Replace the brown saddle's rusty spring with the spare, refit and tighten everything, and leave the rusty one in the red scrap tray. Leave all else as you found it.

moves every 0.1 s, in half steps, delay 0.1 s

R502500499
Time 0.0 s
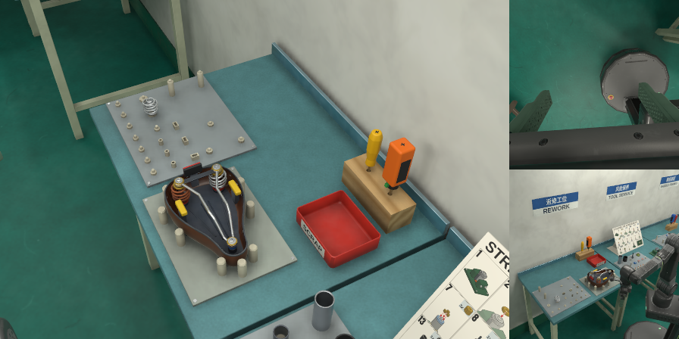C546 R362689448500600500592500460110e385597365

B502502497
B507506487
B514512474
R501500502 B521518462
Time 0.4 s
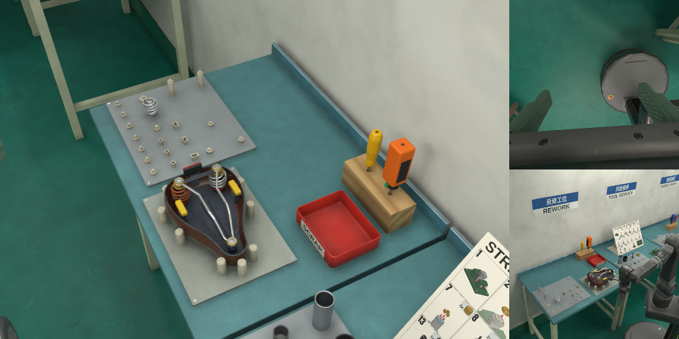C546 R364689451500600500591500458110e385597366

B527524452
B532528442
B536531434
B540533429
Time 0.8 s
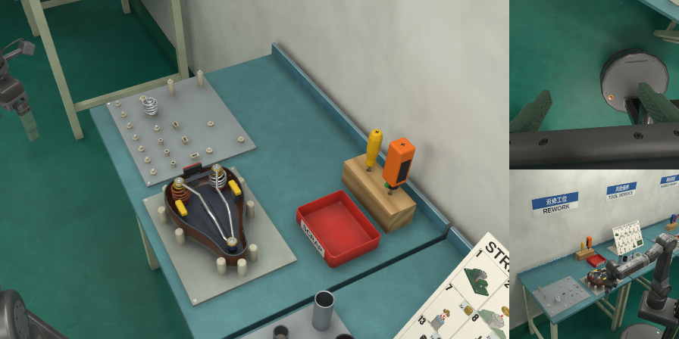C546 R379689469500600500583500444110e387597381

B542535425
B543535423
B543535424
B541533428
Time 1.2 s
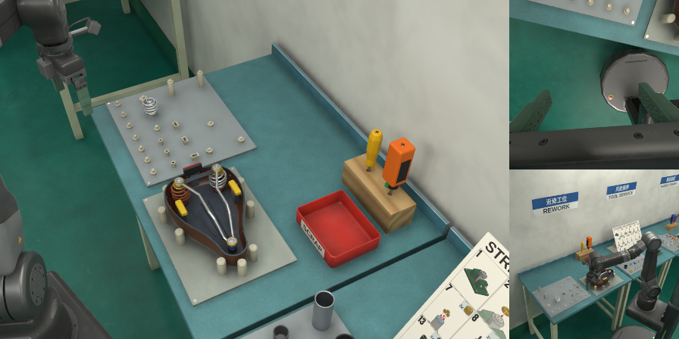C546 R406689492500600500568500427110e393597403

B537531433
B533528440
B528524449
B522519460
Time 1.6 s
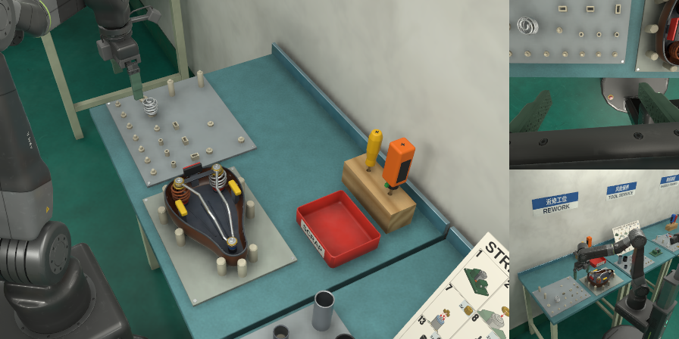C546 R433689506500600500553500415110e403597422

B515513472
B508507485
hold
hold
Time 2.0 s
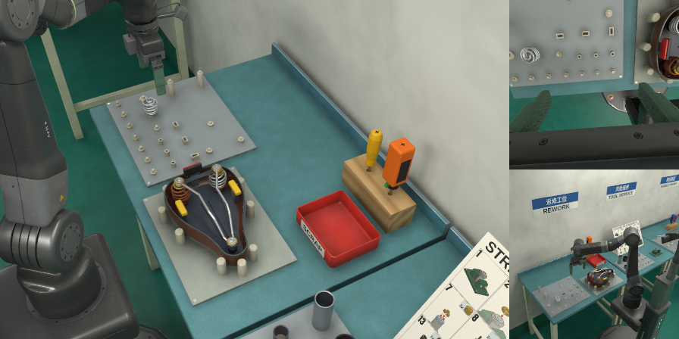C546 R443689509500600500546500411110e409597429

hold
hold
R500500500
hold
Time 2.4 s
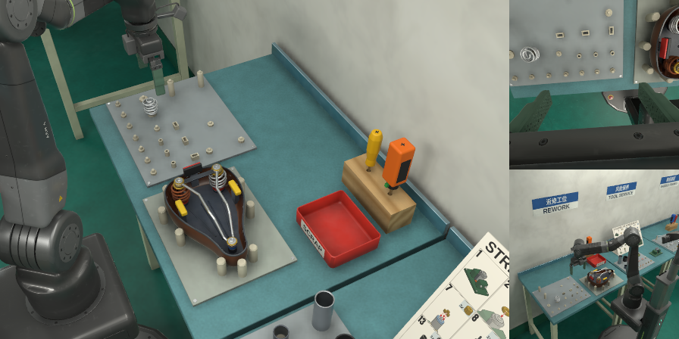C546 R443689509500600500546500411110e409597429

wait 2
R501492498e500492500
R501478498e500480500
R501464498e500466500
R499452497e499458497
